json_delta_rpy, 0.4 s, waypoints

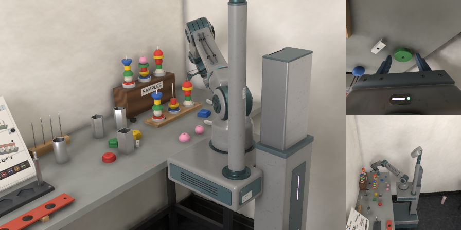R 498 -440 21, -33 -27 -90, 62 -78 1, 66. Base. Camera -842 1127 789, 67 -63 -39, -70 -71 -5

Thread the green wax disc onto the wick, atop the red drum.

{"arm": {"position": {"x": -0.1, "y": 0.2, "z": -2.0}, "rotation": {"roll": 0.0, "pitch": -0.1, "yaw": 0.0}, "grip": 0.23}}
